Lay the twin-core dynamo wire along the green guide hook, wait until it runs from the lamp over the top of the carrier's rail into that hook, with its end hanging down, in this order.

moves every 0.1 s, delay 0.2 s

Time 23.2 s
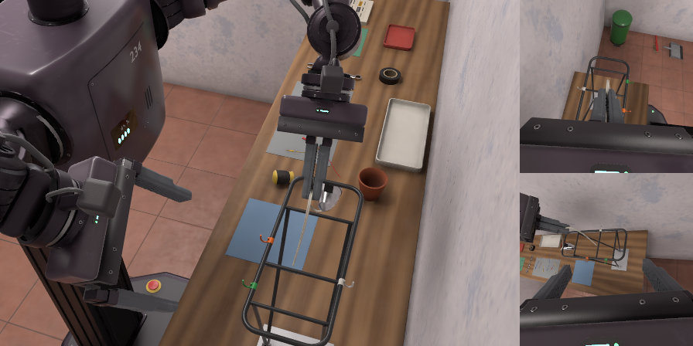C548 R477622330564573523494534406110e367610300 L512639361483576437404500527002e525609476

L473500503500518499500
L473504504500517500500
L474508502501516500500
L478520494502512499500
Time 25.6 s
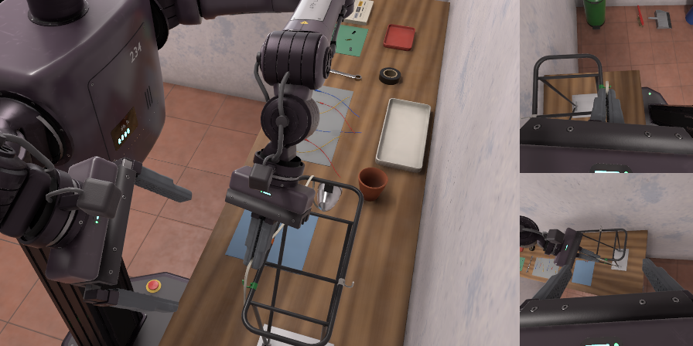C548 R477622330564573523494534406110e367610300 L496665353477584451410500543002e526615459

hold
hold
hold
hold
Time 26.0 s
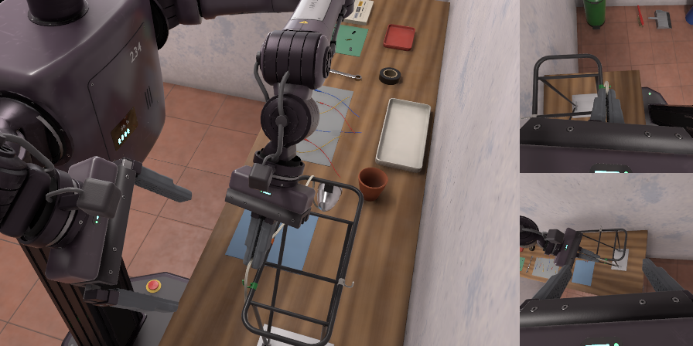C548 R477622330564573523494534406110e367610300 L496665353477584451410500543002e526615459

hold
hold
hold
hold
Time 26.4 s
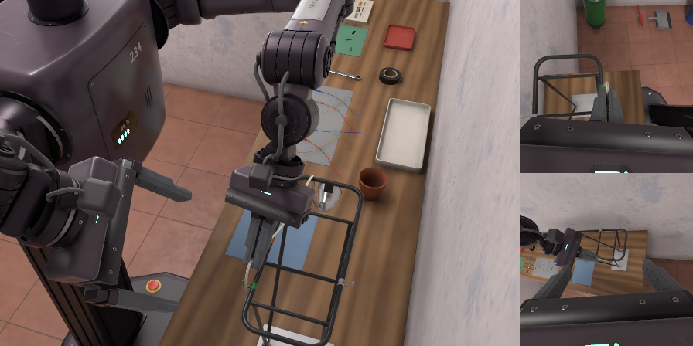C548 R477622330564573523494534406110e367610300 L496665353477584451410500543002e526615459

hold
hold
hold
L500505504503500499500
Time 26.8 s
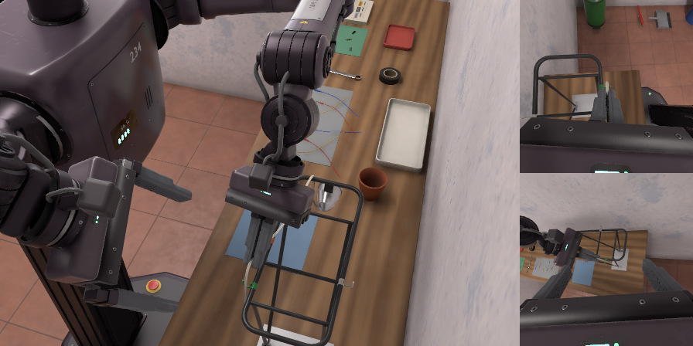C548 R477622330564573523494534406110e367610300 L496665353477584451410500543002e526615459

L501510507506500497500
L501510508506500497500
L501508507505500497500
L501505505503500498500
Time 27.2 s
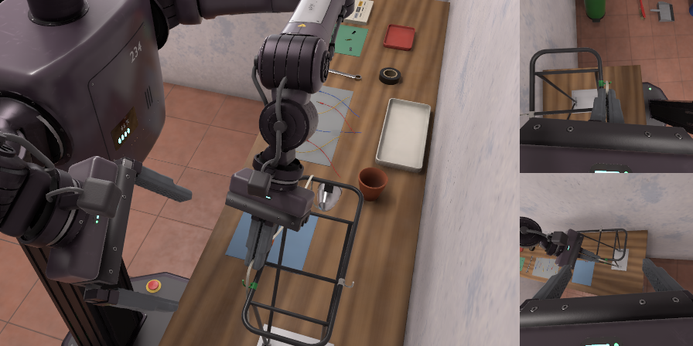C548 R477622330564573523494534406110e367610300 L496668355479588457410500543002e526613457

hold
hold
L499499501
hold
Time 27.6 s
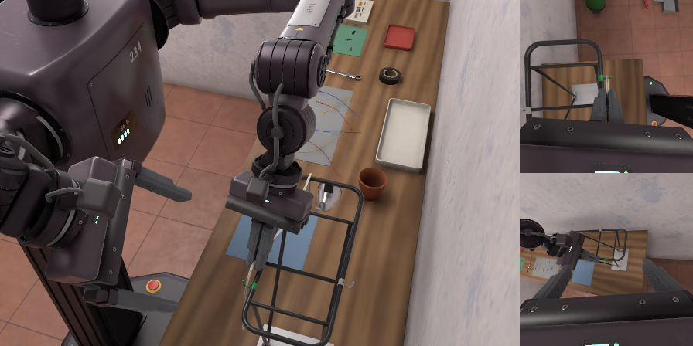C548 R477622330564573523494534406110e367610300 L497670356480589459410500543002e526613456

hold
L498499501
L498499500
hold
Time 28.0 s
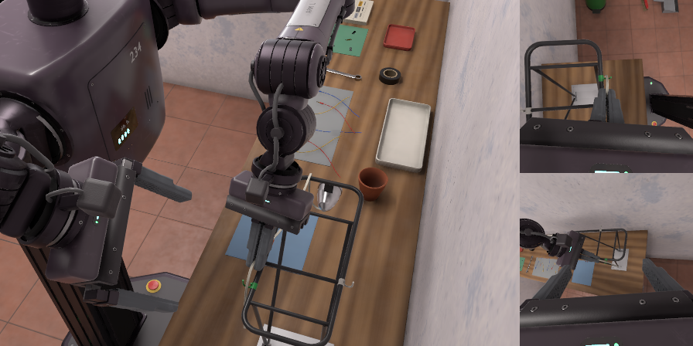C548 R477622330564573523494534406110e367610300 L496670355480589459410500543002e526613456

hold
hold
hold
hold
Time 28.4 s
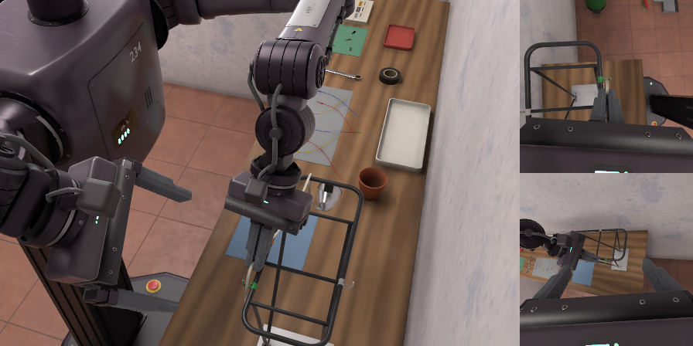C548 R477622330564573523494534406110e367610300 L496670355480589459410500543002e526613456

hold
hold
L499500502500500500514
hold
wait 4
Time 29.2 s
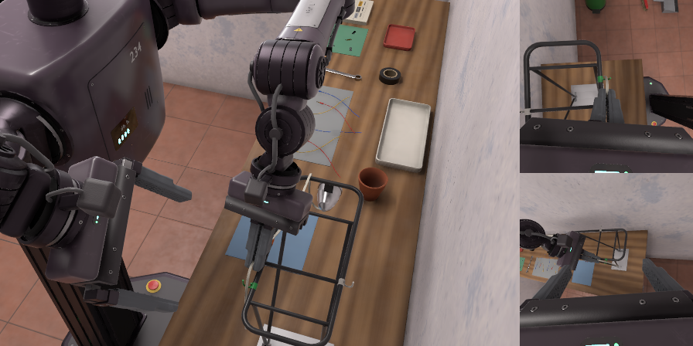C548 R477622330564573523494534406110e367610300 L496670355480589459410500543009e526613456

L499496501
L500489502499500501500
L501480505497499501508
L504472510496498501500
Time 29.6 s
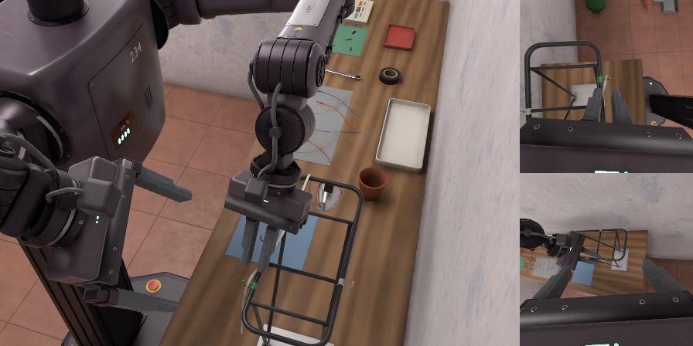C548 R477622330564573523494534406110e367610300 L496668355480589459410500543016e526612456

L507467514495496502516
L510464518495493503500
L512465520495493503512
L511469518495494502500e497489530
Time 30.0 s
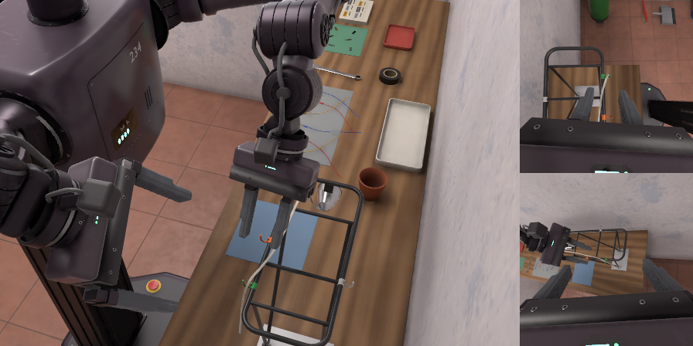C548 R477622330564573523494534406110e367610300 L499654361481585451407500537040e526609466

L508477513496495501500e495484524
L503488507e497490513
L500497503e499497503
hold
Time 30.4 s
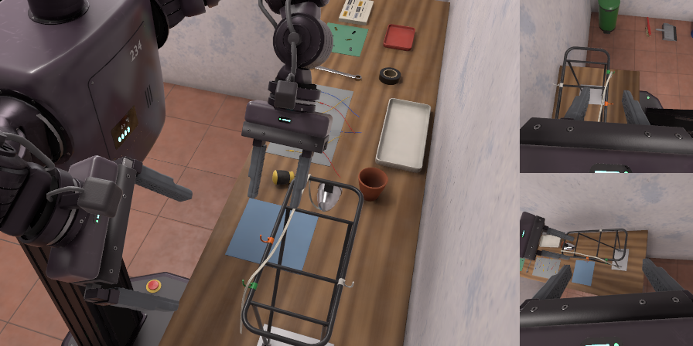C548 R477622330564573523494534406110e367610301 L503644366483582445405500530050e524605476

hold
hold
hold
L499499502
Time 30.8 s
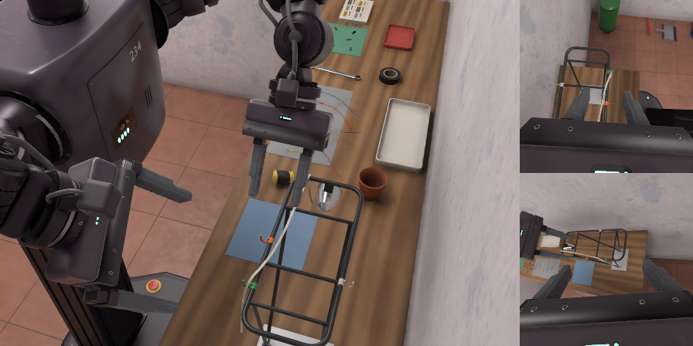C548 R477622330564573523494534406110e367610301 L503645366483582446405500531050e524604476

L499499502
hold
hold
hold
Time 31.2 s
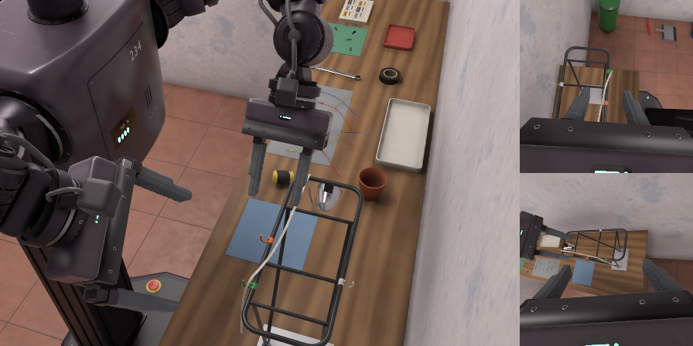C548 R477622330564573523494534406110e367610301 L503644366483582446405500531050e524604476

hold
hold
hold
hold
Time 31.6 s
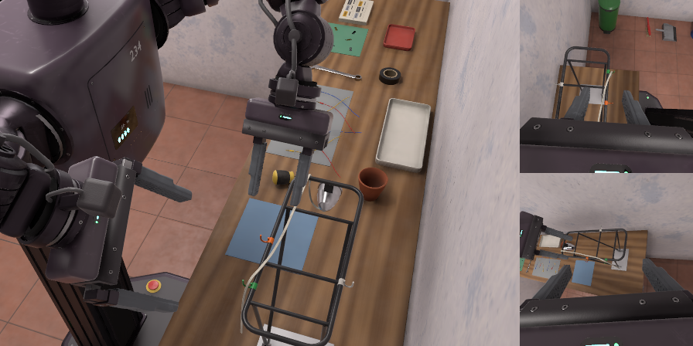C548 R477622330564573523494534406110e367610301 L503644366483582446405500531050e524604476

hold
hold
hold
hold
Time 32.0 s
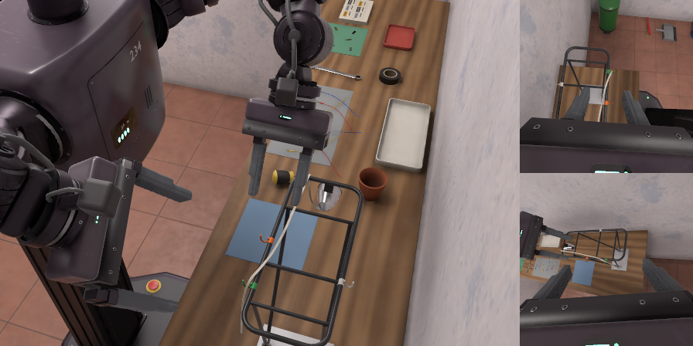C548 R477622330564573523494534406110e367610301 L503644366483582446405500531050e524604476

hold
hold
hold
hold
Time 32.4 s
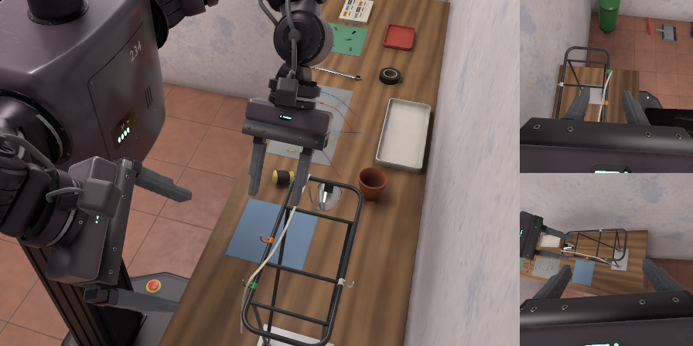C548 R477622330564573523494534406110e367610301 L503644366483582446405500531050e524604476

hold
hold
hold
hold
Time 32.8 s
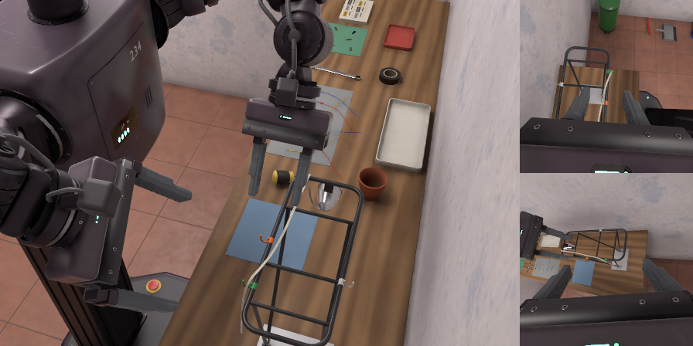C548 R477622330564573523494534406110e367610301 L503644366483582446405500531050e524604476

hold
hold
hold
hold
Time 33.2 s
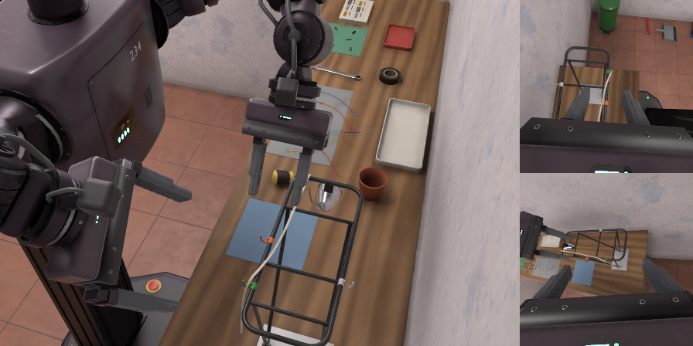C548 R477622330564573523494534406110e367610301 L503644366483582446405500531050e524604476

hold
hold
hold
hold
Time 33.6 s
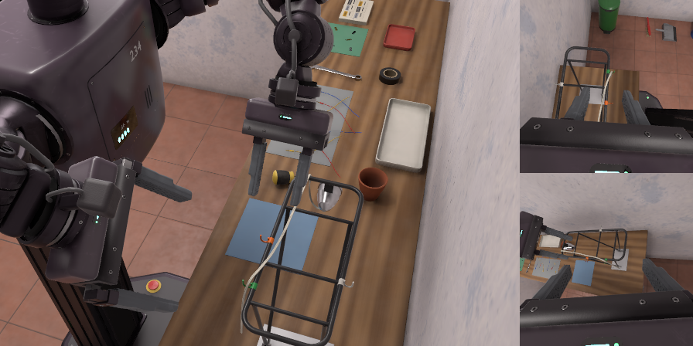C548 R477622330564573523494534406110e367610301 L503644366483582446405500531050e524604476

done
